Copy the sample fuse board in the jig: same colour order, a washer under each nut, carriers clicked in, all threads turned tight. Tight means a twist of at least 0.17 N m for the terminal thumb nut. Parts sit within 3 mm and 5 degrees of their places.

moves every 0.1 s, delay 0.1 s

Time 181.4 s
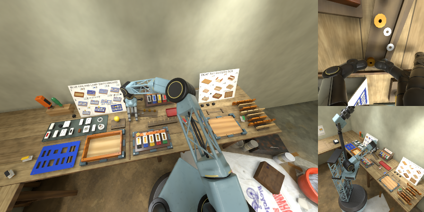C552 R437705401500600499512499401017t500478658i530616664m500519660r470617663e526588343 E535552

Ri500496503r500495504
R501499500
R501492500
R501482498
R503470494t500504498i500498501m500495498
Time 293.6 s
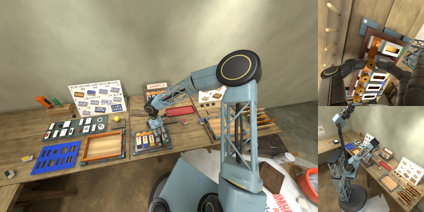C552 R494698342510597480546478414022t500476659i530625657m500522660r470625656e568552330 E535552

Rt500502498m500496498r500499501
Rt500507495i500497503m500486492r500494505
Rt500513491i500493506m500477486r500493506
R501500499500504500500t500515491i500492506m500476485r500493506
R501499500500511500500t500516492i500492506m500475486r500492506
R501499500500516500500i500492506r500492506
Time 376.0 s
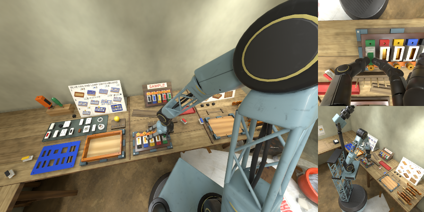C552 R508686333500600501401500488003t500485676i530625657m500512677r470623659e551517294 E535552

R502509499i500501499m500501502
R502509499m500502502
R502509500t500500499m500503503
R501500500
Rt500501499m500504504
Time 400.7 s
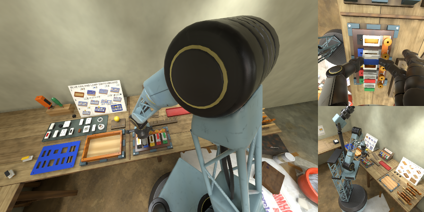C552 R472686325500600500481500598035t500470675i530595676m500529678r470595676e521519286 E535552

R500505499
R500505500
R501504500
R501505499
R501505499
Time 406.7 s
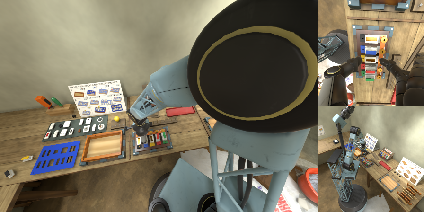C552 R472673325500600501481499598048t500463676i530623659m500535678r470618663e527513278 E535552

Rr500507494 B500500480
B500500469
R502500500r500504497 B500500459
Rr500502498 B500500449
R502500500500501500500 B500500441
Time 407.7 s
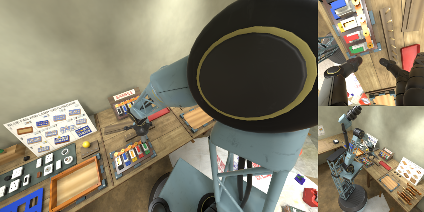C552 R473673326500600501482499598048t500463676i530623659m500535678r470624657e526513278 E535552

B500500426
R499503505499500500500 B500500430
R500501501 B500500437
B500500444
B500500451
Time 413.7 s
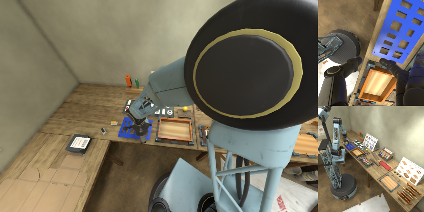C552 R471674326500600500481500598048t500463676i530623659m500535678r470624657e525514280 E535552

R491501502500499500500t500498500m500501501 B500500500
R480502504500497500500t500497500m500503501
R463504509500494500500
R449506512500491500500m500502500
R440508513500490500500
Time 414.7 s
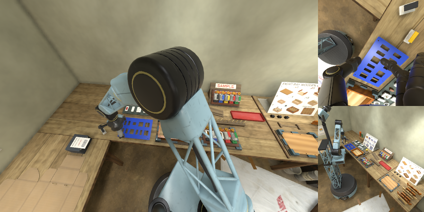C552 R426679336501600500457501590053t500461676i530623659m500538678r470624657e503532293 E535552

R436508515501490501500
R436508514500490501500
R438507514500490501500
R442507514501490501500
R452508511501492501500
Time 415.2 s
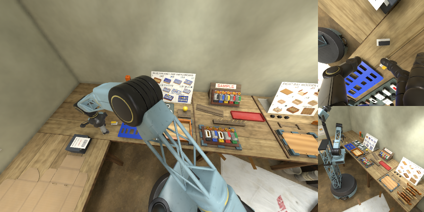C552 R392683343501600499441501580054t500461676i530623659m500538678r470624657e483554301 E535552

R464509508501494501500
R478512505
R490515503501499501500
R497513501
R500508500
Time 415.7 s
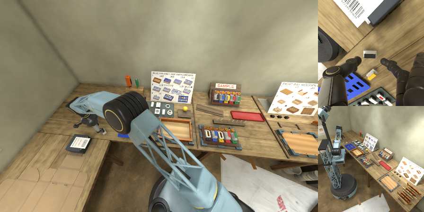C552 R378690346501600499435501576054t500461676i530623659m500538678r470625657e472572303 E535552

hold
R501500500
hold
hold
hold
R504508500500498500500
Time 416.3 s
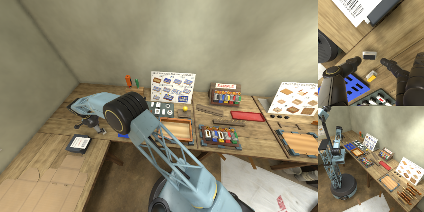C552 R378691346500600500435500576054t500461676i530623659m500538678r470625657e472572303 E535552

R507516501500497501500m500499500
R506521501t500503500i500501499m500494499r500498502
R503519501t500501500i500502498m500498500r500501500
R501515500t500502500m500497500r500500499
R501509500i500503497m500500501
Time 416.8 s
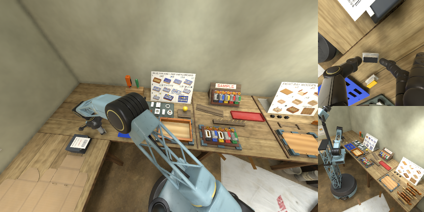C552 R380700347500600500433500574049t500462676i530622659m500535678r470624657e472575305 E535552

R501503500m500499500r500501499
Ri500504496m500501500r500505496
Rt500502500i500503497m500497500r500504496
Rt500505500m500494500
Rt500508500m500491500
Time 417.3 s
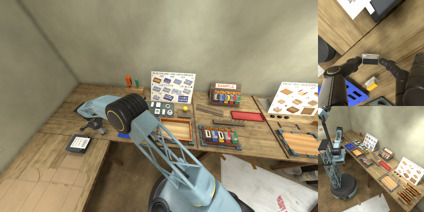C552 R380701347499600500433500574044t500464676i530621660m500532678r470624657e471575305 E535552

Rt500511500m500494500
Rt500501500m500498499
Rt500509497i500502499m500483494r500497503
Rt500518493i500498502m500467486r500494505
Rt500526489i500494505m500459481r500493506
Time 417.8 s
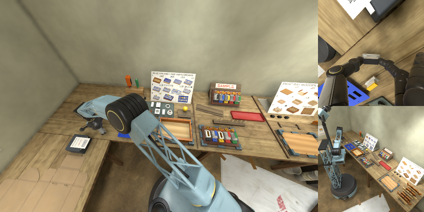C552 R380701347499600500433500574037t500468676i530622660m500528678r470623658e471575305 E535552

Rt500525490i500492506r500492506
Rt500525491i500492506m500459482r500492506
Ri500493505m500459481r500492506
Ri500492505r500492505
Ri500492505r500492505
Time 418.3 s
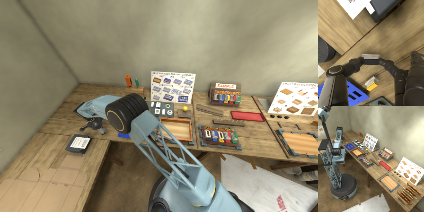C552 R380701347499600500433500574035t500470675i530611668m500528678r470611667e471575305 E535552

Ri500494504r500492505
Ri500494503r500492505
Rr500492504
hold
R500499500i500496502r500495502
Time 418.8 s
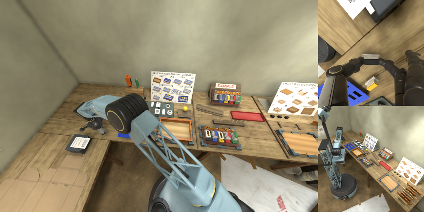C552 R380701347499600500433500574035t500470675i530601674m500528678r470599674e471575305 E535552

Ri500495502r500496502
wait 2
R501490500
R501479500
R506465499
R513458499500501500500
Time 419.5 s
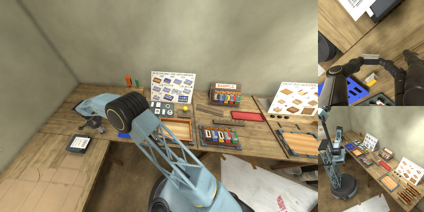C552 R381693347499600500433500574035t500470675i530595676m500528678r470594677e474570304 E535552

R525459499500503500500
R537469498500504499500
R550481498500505499500
R561490497499507500500
R567496497499508500500
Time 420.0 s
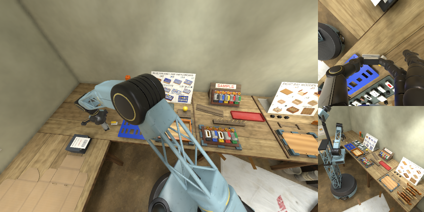C552 R399680346499600501438499579035t500470675i530596676m500528678r470594677e485552302 E535552

R567498497499507499500
R566499497499507499500
R567499497499507499500
R568499497500507499500
R567499497500507499500
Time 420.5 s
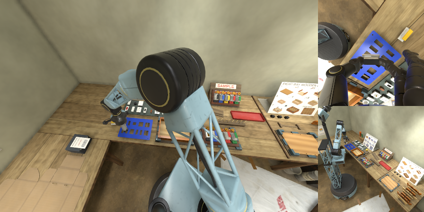C552 R435679345499600501449499586035t500470675i530596676m500528678r470594677e505534299 E535552

R566500497499508499500
R567500498499508500500
R567499497499507500500
R567498497499507499500
R566499497500507499500
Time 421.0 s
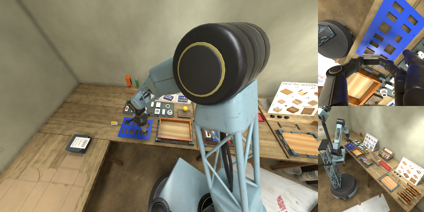C552 R474679344499600501463499593035t500470675i530596676m500528678r470594677e527520293 E535552

R566500497500507499500
R567500497499507499500
R567499497499507500500
R566499497500507500500
R566499497500508499500
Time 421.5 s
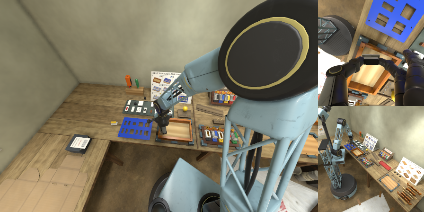C552 R510679343499600501475499597035t500470675i530596676m500528678r470594677e544514288 E535552

R566500497499508499500
R566500497499507499500
R567500497500507499500
R567499496500507500500
R566499497500507500500
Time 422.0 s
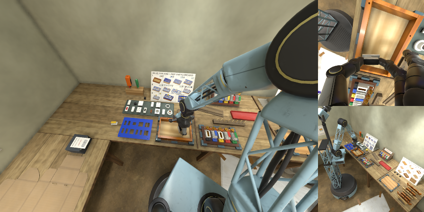C552 R542679342499600501488499599035t500470675i530596676m500528678r470594677e557511285 E535552

R567500497500507499500
R566500497500507499500
R566500497500508499500
R565500497500508499500
R561500497500507499500
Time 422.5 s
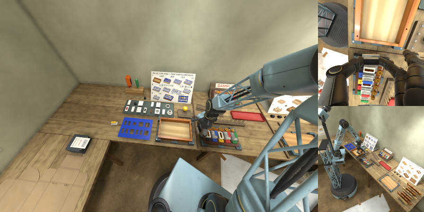C552 R581679341499600501503499600035t500470675i530596676m500528678r470594677e576511282 E535552

R550501498499505499500
R538504499500504500500
R522510499
R510515499500501499500
R503513500
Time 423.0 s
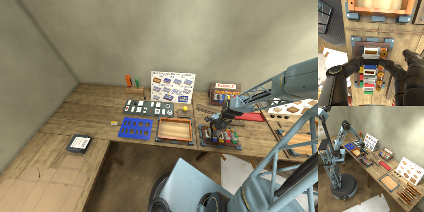C552 R599682340499600501509500600035t500470675i530596676m500528678r470594677e584513283 E535552

R500507500
R500502500
R500501500
hold
hold
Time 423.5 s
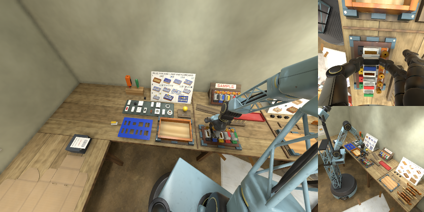C552 R599685340500600500509500600035t500470675i530596676m500528678r470594677e585515286 E535552

hold
R497500500500501500500
R494501500500502499500
R494501500500502499500
R495500500500502500500
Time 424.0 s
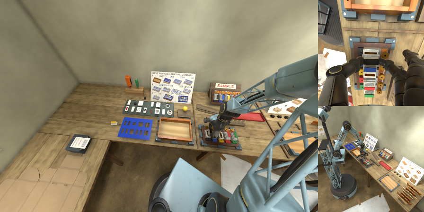C552 R597686340501600500511500599035t500470675i530596676m500528678r470594677e584515287 E535552

hold
hold
hold
R500501499
R500503499501501500500
R499504499
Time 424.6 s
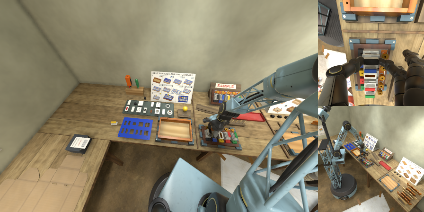C552 R597686340500600500512500599035t500470675i530596676m500528678r470594677e583515287 E535552

R500505500
R500505500
R500505500
R500504499
R500505500
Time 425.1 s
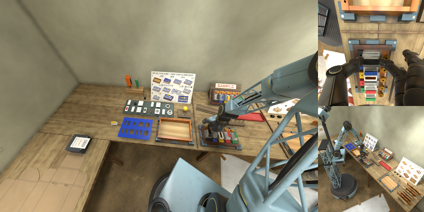C552 R596689340500600501513499599035t500470675i530596676m500528678r470594677e584516289 E535552

R500507500
R500508500
R500510500
R499512500
R500500501500500500500
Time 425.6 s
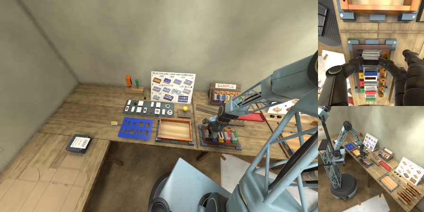C552 R597689340500600503513497599035t500469675i530596676m500528677r470594677e584517290 E535552

R499500500499500500500
hold
hold
hold
hold
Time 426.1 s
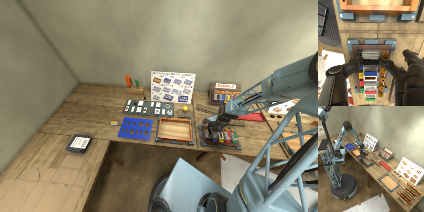C552 R597689340500600503514497599035t500469675i530596676m500528677r470594677e584516289 E535552

R499497499498500500500
R499493499
R500492500
R501494500
hold
hold
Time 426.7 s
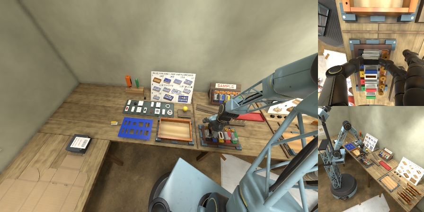C552 R596686340501600501514499599035t500469675i530596676m500528677r470594677e583515287 E535552

hold
hold
R501501500500499496500
R501503501500497493500
R499505501
R500505500
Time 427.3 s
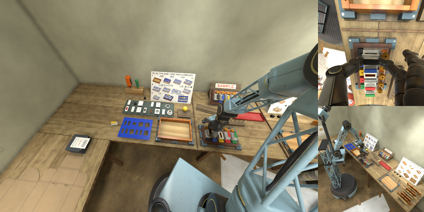C552 R597687340505600501511498599035t500469675i530596676m500528677r470594677e579515289 E535552

R501505500500500499500
R500504500
R499504500
R500505500
R500507500
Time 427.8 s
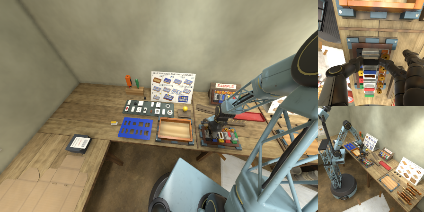C552 R597689341507600501511498599035t500469675i530596676m500528677r470594677e577516292 E535552

R500509500
R501511500
R501512500
R501500500
hold
